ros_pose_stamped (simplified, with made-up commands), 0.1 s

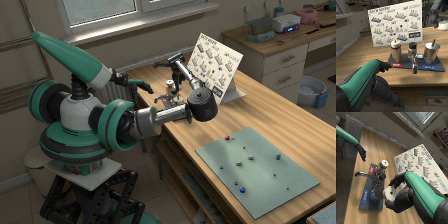R 536 -171 185, -1 1 -100, 91 42 -1, 35, tips 15 22 124, 24 72 125, 6 72 125, -10 42 56, -22 42 51. L 529 54 72, -6 -46 -89, -97 23 -5, 96, tips 15 12 123, 21 -106 124, 4 -106 125, -13 -107 122, -28 -104 102. Base. Camera -527 -834 927, 67 47 -58, 51 -85 -10
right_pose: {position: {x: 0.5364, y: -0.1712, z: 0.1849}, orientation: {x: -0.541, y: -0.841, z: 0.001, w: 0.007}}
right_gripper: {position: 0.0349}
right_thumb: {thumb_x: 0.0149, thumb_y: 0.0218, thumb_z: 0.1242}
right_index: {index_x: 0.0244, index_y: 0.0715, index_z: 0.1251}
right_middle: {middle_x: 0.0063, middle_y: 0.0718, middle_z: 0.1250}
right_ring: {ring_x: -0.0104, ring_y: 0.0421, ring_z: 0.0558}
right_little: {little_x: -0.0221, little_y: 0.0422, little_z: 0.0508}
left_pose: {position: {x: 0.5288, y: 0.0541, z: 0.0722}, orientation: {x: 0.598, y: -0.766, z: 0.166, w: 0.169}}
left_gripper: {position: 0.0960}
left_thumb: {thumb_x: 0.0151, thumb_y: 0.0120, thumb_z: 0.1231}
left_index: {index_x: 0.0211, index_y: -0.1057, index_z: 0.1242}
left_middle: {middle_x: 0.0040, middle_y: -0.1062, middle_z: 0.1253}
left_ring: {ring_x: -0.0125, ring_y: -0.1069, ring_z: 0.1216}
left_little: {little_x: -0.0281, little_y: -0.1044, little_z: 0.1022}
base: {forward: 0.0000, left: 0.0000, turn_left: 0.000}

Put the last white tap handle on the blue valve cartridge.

right_pose: {position: {x: 0.5471, y: -0.1597, z: 0.1721}, orientation: {x: -0.537, y: -0.844, z: -0.003, w: 0.006}}
right_gripper: {position: 0.0199}
right_thumb: {thumb_x: 0.0160, thumb_y: 0.0386, thumb_z: 0.1202}
right_index: {index_x: 0.0230, index_y: 0.0637, index_z: 0.1234}
right_middle: {middle_x: 0.0061, middle_y: 0.0646, middle_z: 0.1228}
right_ring: {ring_x: -0.0101, ring_y: 0.0419, ring_z: 0.0559}
right_little: {little_x: -0.0215, little_y: 0.0418, little_z: 0.0511}
left_pose: {position: {x: 0.5291, y: 0.0540, z: 0.0731}, orientation: {x: 0.598, y: -0.766, z: 0.166, w: 0.169}}
